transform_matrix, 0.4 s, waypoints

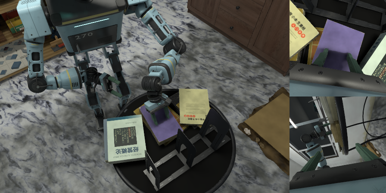R 312 49 25, 82 57 0, 0 -1 -100, 110. L 612 187 71, 42 9 -90, 22 -98 0, 60. Base. Camera 1188 -82 1100, -57 19 -80, 35 94 -3
right matrix: 0.575 0.004 0.818 0.312 -0.818 -0.010 0.575 0.049 0.011 -1.000 -0.003 0.025; gripper: 0.110
left matrix: 0.883 0.215 0.418 0.612 0.195 -0.977 0.091 0.187 0.428 0.001 -0.904 0.071; gripper: 0.060
base: 0.000 0.000 0.000

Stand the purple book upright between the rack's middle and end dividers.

right matrix: 0.575 0.001 0.818 0.313 -0.818 -0.013 0.575 0.050 0.011 -1.000 -0.007 0.024
left matrix: 0.884 0.215 0.415 0.537 0.194 -0.977 0.092 0.188 0.425 -0.001 -0.905 0.059
